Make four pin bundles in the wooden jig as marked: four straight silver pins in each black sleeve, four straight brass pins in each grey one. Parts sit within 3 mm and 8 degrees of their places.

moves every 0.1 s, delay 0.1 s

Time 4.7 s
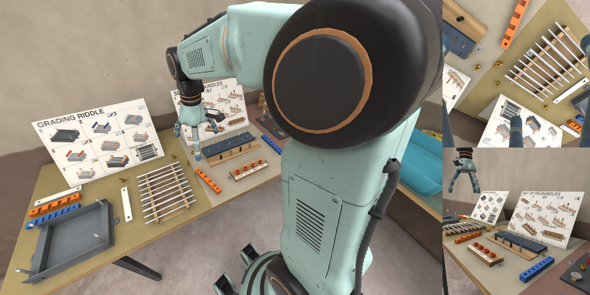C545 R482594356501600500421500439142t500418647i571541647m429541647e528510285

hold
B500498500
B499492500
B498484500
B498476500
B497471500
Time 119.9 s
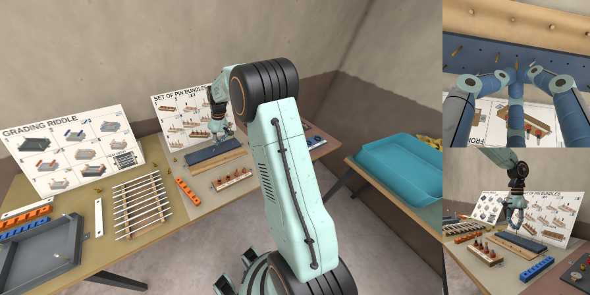C545 R502632396500600501401500489000t500493646i507504646m494503646e523529319

R532493469500505500500
R536499464500506500500
R537501462499506500500
R536501464499506500500
R534501466499506500500
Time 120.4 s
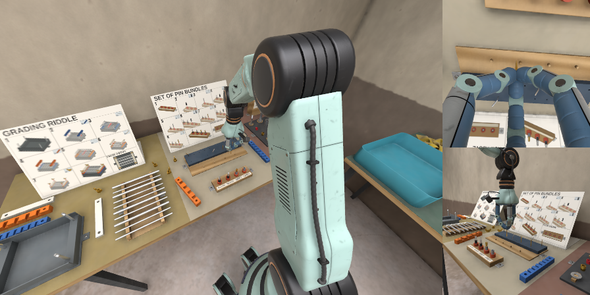C545 R520629378499600500400499499000t500493646i507504646m494503646e531517304

R527501473500504499500
R517501482500503499500
R509500491
hold
R501500499
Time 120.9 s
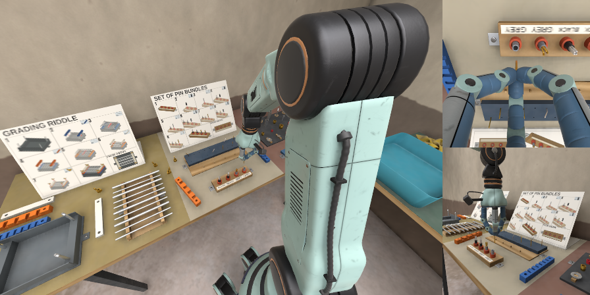C545 R530629367500600501400500505000t500493646i507504646m494503646e533514297

hold
hold
R501505499
R502510497
R502515496501500500500
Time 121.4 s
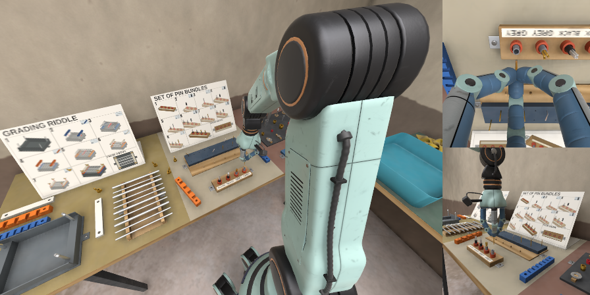C545 R531632366500600500400500505000t500493646i507504646m494503646e533514298

R502517496
R501517498
R500516500
R500514500
R500512500
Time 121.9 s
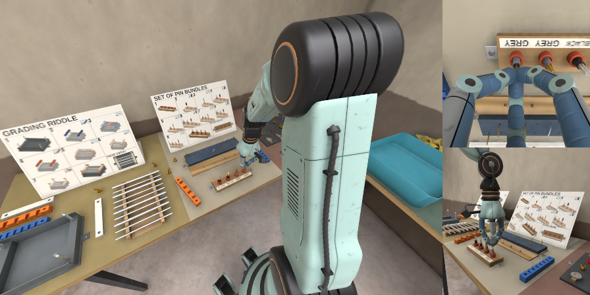C545 R531640365500600501400500505000t500493646i507504646m494503646e533516303

Rt500505498i495496498m506497497
R500502500
hold
hold
R500499500t500503498i496497497m504497497
R500498500t500501499i498499499m502499499
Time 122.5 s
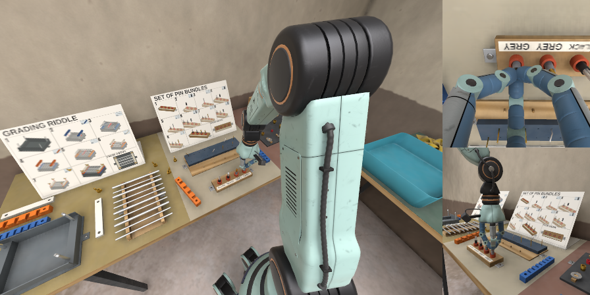C545 R531642365500600501400500505000t500493646i507503647m494504646e533517304

R500495500t500499500i501501500m499501500
R499491502t500497500i503502500m497502500
R495490507t500495500i505503500m496503500
R490491514t500494500i505503500m495503500
R483495523t500496500i503502500
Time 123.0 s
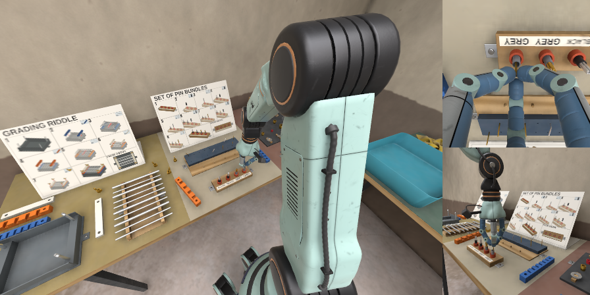C545 R530638368500600501400500505007t500488646i511506646m490506646e532516303

R478499532
R474500538
R472500540
R472500541500500501500t500500501
R473501540
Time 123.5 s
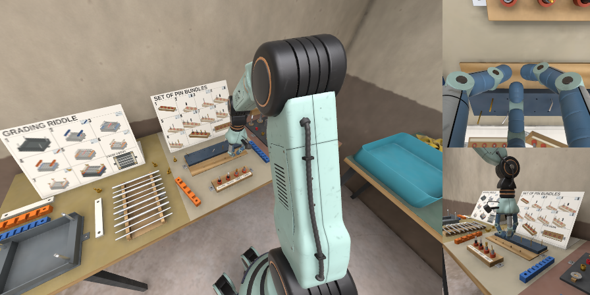C545 R517637386500600501400500505013t500485646i513507646m487507647e527526317

R476502535500500500500
R480503528
R487510518
R493516510500500501500
R497516504
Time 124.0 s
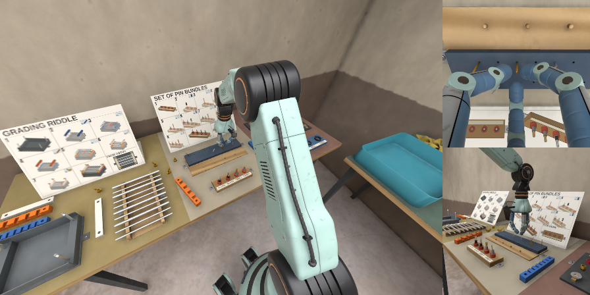C545 R507641401500600500400500505013t500485647i513507646m487507647e523536327

R500513501
R500508500
hold
R500500500
hold
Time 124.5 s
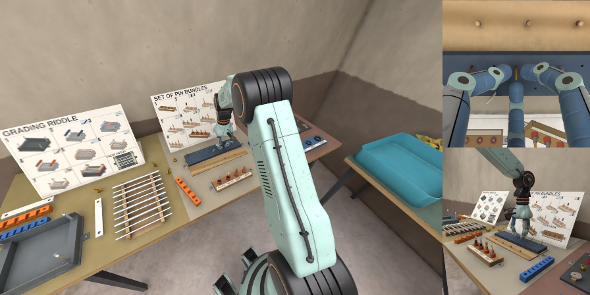C545 R506645402500600500400500505013t500485647i513507646m487507647e523538329

Rt500506500i496498500m504498500
hold
Rt500506500i496498500m504497500
Rt500506500i495498500m505497500
R500499500i495498500
R500494500i495497500m505497500
